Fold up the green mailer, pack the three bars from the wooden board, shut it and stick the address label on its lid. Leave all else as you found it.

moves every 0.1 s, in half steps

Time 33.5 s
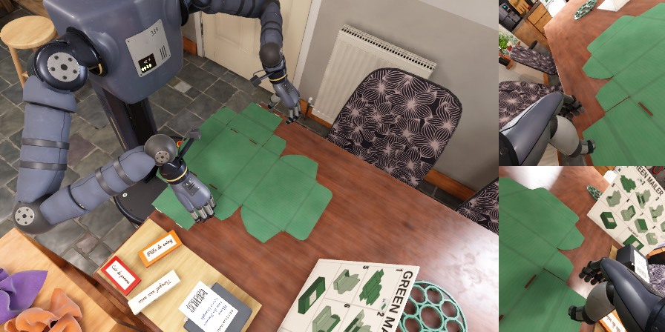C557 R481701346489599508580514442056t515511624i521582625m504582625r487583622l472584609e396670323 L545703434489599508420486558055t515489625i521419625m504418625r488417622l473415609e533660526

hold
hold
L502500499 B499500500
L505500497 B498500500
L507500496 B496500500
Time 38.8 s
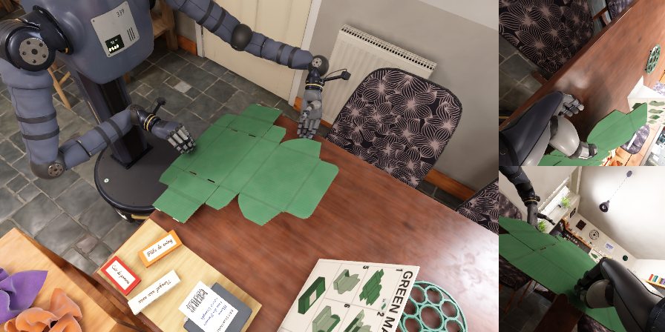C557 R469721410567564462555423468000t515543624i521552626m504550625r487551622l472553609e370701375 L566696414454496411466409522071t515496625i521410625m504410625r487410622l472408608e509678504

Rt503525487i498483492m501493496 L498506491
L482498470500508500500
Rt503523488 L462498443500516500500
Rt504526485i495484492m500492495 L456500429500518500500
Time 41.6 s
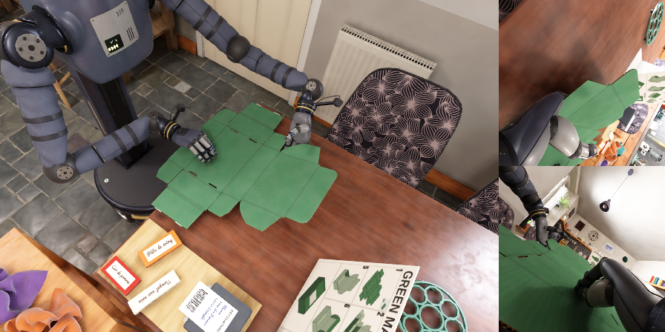C557 R488715398568562461554422469000t512551621i520549625m505554626r487550623l472551609e381699371 L550696392440492420472409531072t515496625i521409625m504409625r487409622l472408608e508678487

R501538498t504506498i500491497m499491497r501496498
Rt505500501i502494498m499491497 Lm501501500
Rt504497501i500494498m500491497
Rr501496498
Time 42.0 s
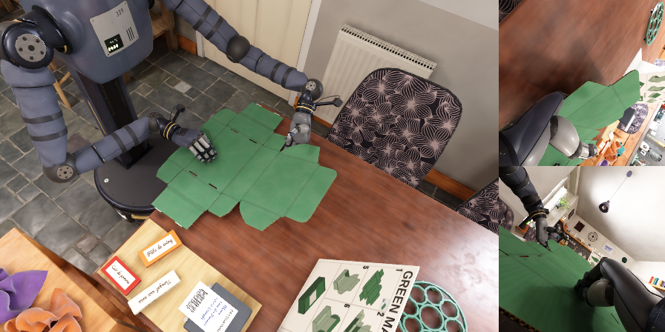C557 R488715398568562461553421469000t512552621i522551626m503555628r486551623l472549609e381699371 L550696392440491420472409531072t515496625i521409625m504409625r487409622l472408608e508678487

Ri499494498 L500498500496502493500t500496499m500501500r500505500l500505501
L493490504484504483500t500496500m500500501
L482482512472506473500t500496500m499500500r500501500l500506501e481532538
L471474521466508467500t500497500i500503500m500501500l500501500
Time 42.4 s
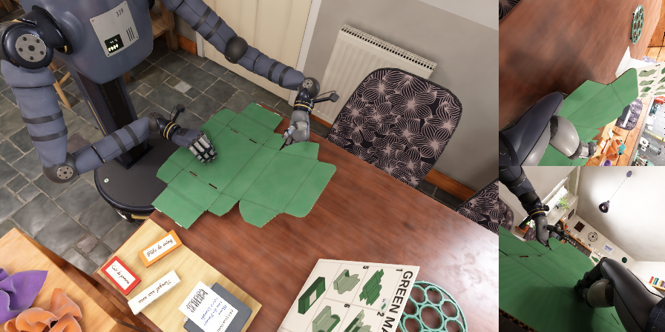C557 R488715398568562461553421469000t512551620i521550626m503555628r487551623l472549609e381699371 L548694393437490423462417541069t515492624i521408625m504409626r487411622l472413609e505682491

L465472528462510466500t500487500i500509501m500504500r500502500
L462478531460514466500t501475497i500515500m500508499r500503500l500501500
L462486531462516466500t502468493i499519499m500510499r500505500
L462492531463520469500t502479495i499515499m500507499r500504500
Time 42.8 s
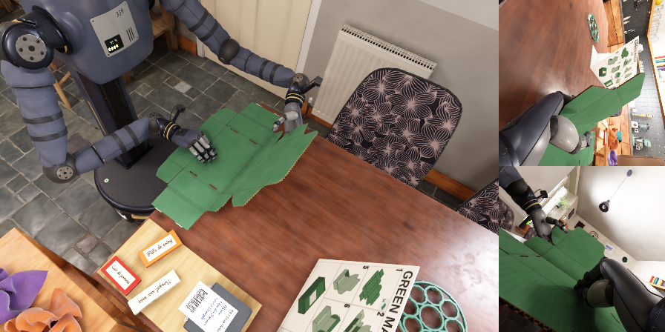C557 R488715398568562461553422469000t512551620i521550626m503555628r487550623l472549609e381699371 L539688400427487433449445566037t516469622i521419625m504416625r488414622l473415609e498690498

L464498531463522469500t499520503i500499500m500502501r500503500
L466504532465526469500t498528505r500502500
L468510531467528470500i500494500
L471514527468530468500
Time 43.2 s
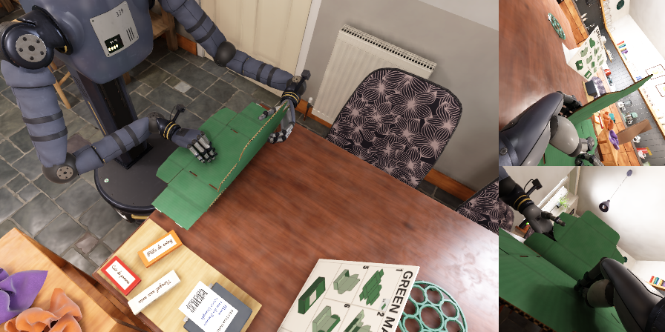C557 R488715398568562461553422468000t512551620i521550626m503555628r487550623l472549609e381699371 L531688408414490450453478585055t515487625i521417625m504416626r488416622l473415609e495692498

L472520525470530467500
L474524524474530466500i500501500
L477528521477530464500m500503499
L481530517477530462500
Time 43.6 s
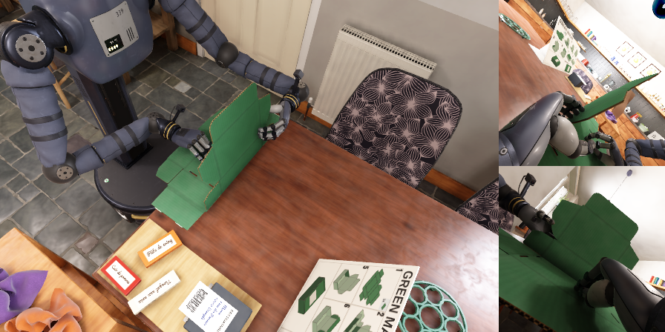C557 R488715398568562461553422468000t512551620i521550626m503555628r487550623l472549609e381699371 L525692414405504468469504595058t515489624i521417625m504416626r488416622l473415609e498690494

L481532515478530460500r500502500
L484534514481528457500m499503500
L488532511482522460500r500501500
L493526509485516466500m499504500r500499500
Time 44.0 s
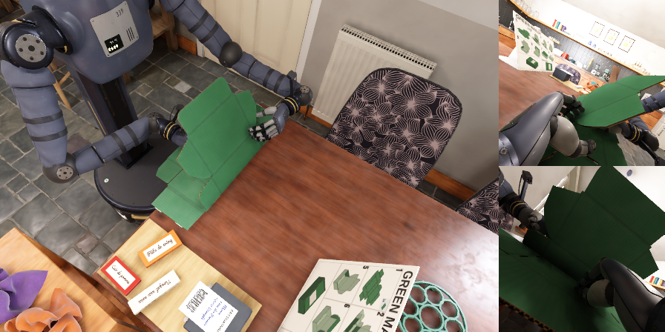C557 R488715398568562461553422468000t512551620i521550626m503555628r487550623l472549609e381699371 L520700419406533487496528596058t515489624i521417625m504416625r488417622l473415609e501686490

L494524507487510471500
L495526505489506474500
L495528505493506475500
L496528505494504477500m497504499
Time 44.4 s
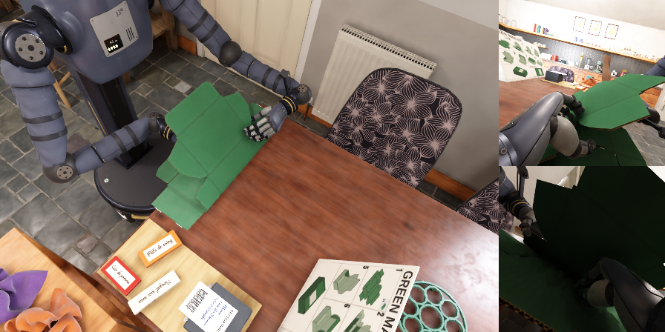C557 R488715398568562461553421469000t512551620i522550626m503555628r487550623l472549609e381699371 L518704421414550489510537592058t515489624i521417625m506416625r488416622l473415609e500687492

L495532505493504479500
L492536506493504479500m497507500r500501500
L493536504499502483500
L494532500m496510501r499503500
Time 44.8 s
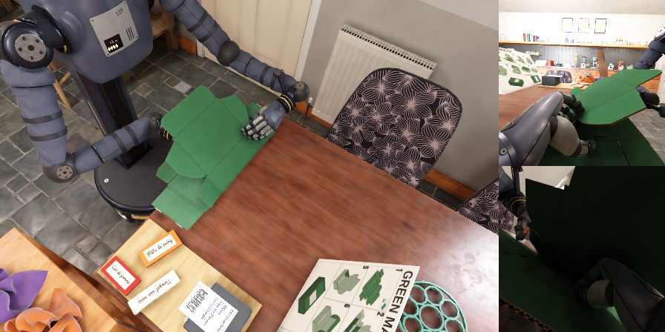C557 R488715398568562461553421469000t512551620i522550626m503555628r487550623l472549609e381699371 L517707422422561485518544588060t515489624i521417625m507413624r488414621l473415609e499689495

Lm496511500r499504500
Li500502500m495512500
Lm495513500r500505500
Li499502500m495514500
Lm495515500
Lm495515500r500505500
Lm495516500
Lm495517500r500505500
Lm495517500
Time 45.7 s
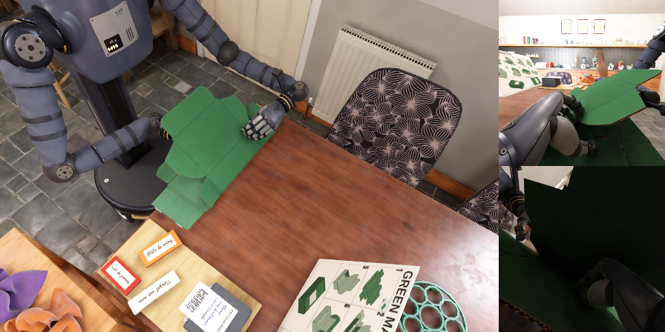C557 R488715398568562461553421469000t512551620i522550626m503555628r487550623l472549609e381699371 L517706422423561484518545587058t515489624i520418625m506414626r487418622l473415609e499689495

Lm494517499
Li501500500m494518499
hold
Lm495519498r501503500
Li500499500
Lm496519498r501502500
Lm496520497
L499532498515500500500r501501500
hold
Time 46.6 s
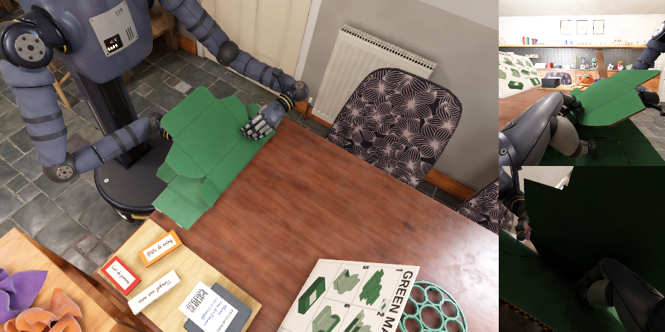C557 R488715398568562461553421469000t512551620i522550626m503555628r487550623l472549609e381699371 L516706422423562484519546587058t515489624i521417625m504415625r488419622l473415609e499689495

L500532500m496520497
Lm496521497r500500499
hold
Lr499499500
Lm497522497r499498501
hold
Lm497522496
hold
Lm497523496
hold
hold
Lm497524496
hold
hold
Lm498524495
hold
Lm498525495
hold
hold
hold
hold
Lm499525495
Lm499526495
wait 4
Lm498526495
hold
Lm498527495
hold
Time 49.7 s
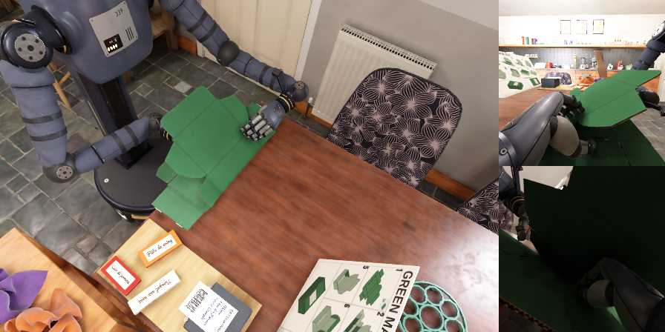C557 R488715398568562461553421468000t512551620i522550626m503555628r487550623l472549609e381699371 L516706422423562485519546587057t515489624i521417625m504417625r487417622l473415609e499689495

Lm498527494
hold
hold
hold
hold
hold
hold
hold
hold
Lm498527493
hold
hold
L501534502
hold
hold
hold
hold
Lm499527494
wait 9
Lm499526494
hold
hold
hold
hold
hold
hold
L511516497523494521500
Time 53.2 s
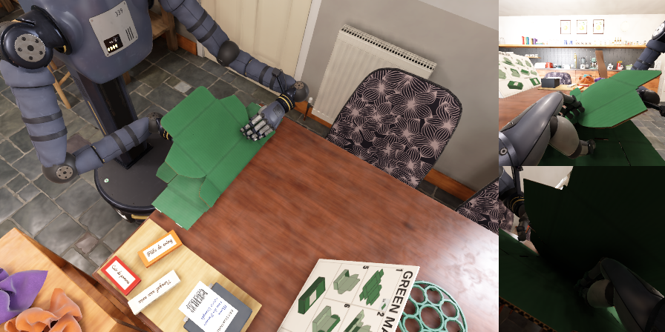C557 R488715398568562461553421468000t512551620i522550626m503555628r487550623l472549609e381699371 L516706422423562485519546587057t515489624i521417625m504417625r487417622l473415609e499689495

L520500489534488543500
L527486485536484550500
L532476484531482551500
L530472483528478549500m499510496
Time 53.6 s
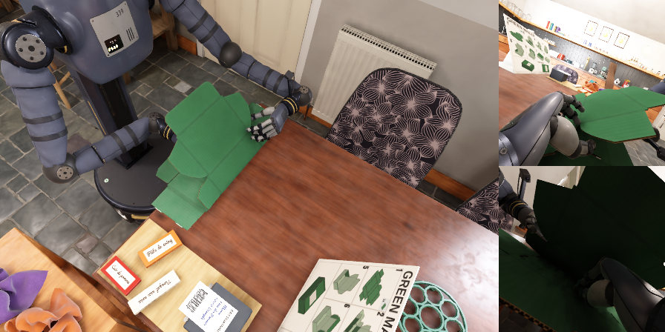C557 R488715398568562461553422469000t512551620i522550626m503555628r487550623l472549609e381699371 L520700419406531486495528596045t515489624i521417625m503442620r487417622l473415609e500687491

L526470482526474547500i500499500m499502499r500499500l500499500e494508515
L523472484525470544500t500501500m499497501
L523474486523464542500t501500500i499500500m499493502l500501500
L520478487521460537500t500503500i500497500m499487504r500497500l500498500
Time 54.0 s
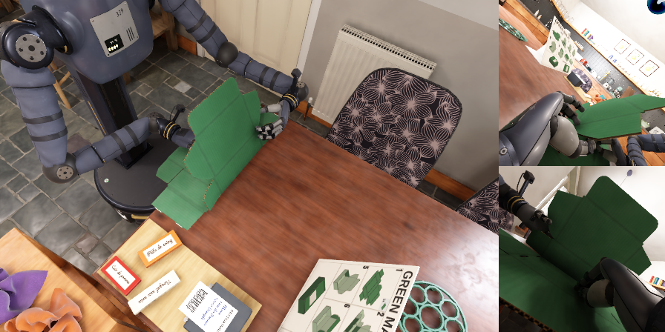C557 R488715398568562461553422468000t512551620i522550626m503555628r487550623l472549609e381699371 L524692415406505466466505594047t515490624i521417625m502438621r487416622l473415609e497691495

L521482491520458533500t500499500i500501500m499487504r501501500l500501500
L526484505521454529500t500507500i500493500m500476504r501494500l500494499
L533486522520454524500t500501500i500499500m502487502r501500500l500499500
L545492548516462515500t500508500i500493500m502485501r500493500l500494498
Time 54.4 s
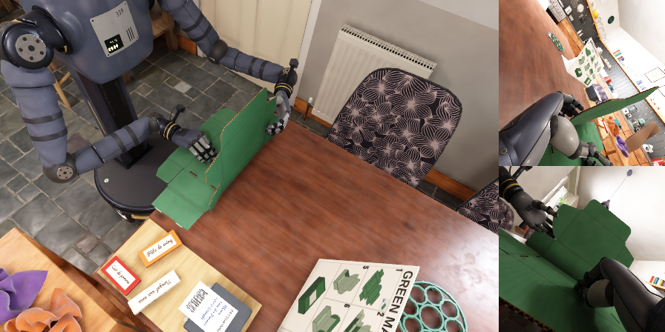C557 R488715398568562461553422468000t512551620i522550626m503555628r487550623l472549609e381699371 L530687417422496437439483577063t515493625i521413625m502417625r488412622l473411609e488697508

L557498568510474509500m501490500l500496499
L561502578505484504500m501492500l500496499
L555502576502494499500t500501500i500499500m501500500r500502500l500501501
L526504555501508482500t500491500i500504500m501504500
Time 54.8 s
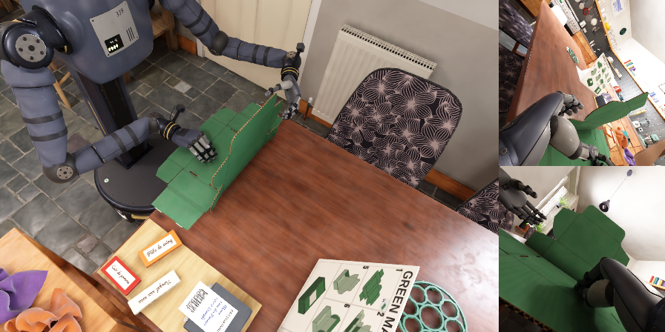C557 R488715398568562461553422468000t512551620i522550626m503555628r487550623l472549609e381699371 L542687434428499430432480570074t515498625i521408626m504410625r487409622l473408608e488695519

L493506531500520463500t500497500i500503500m500503500r500502500
L476506520499524454500t500496500i500504500m500504500r500504500l500504501
L474506518499526452500t500497500i500504500m500505500l500506501
L475506514501526452500i500504500m500505500r500504500l500506500
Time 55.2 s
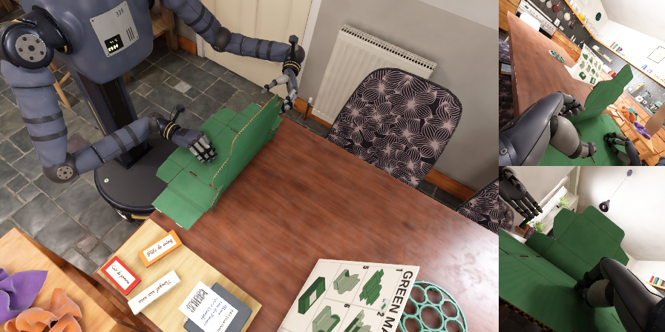C557 R488715398568562461553422468000t512551620i522550626m503555628r487550623l472549609e381699371 L536688439421525444443503582062t515492625i521414625m504416625r487413622l473414609e491693521

L475506507501524452500t500493500i500508500m500505500r500508500l500505500
L473508501501524454500t500491500i500505500m500505500r500510500l500504500
L471510494501526454500t500493500i500508500m500509500l500505500
L471510485501526452500t500491500m500505500r500505500l500505500
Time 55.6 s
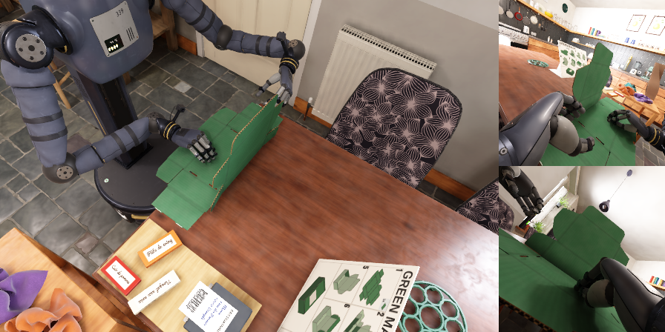C557 R488715398568562461553422468000t512551620i522550626m503555628r487550623l472549609e381699371 L529690440426553458463520591046t515484625i521422626m504424625r487423622l473420609e493691522

L470512481501524452500i500508500m500508500r500506500l500508500
L469512477499524454500t500491500r500506500l500510500
L468514472499524454500t500493500i500509500m500509500r500509500
L468514466501524454500t500497500i500504500m500501500l500506500
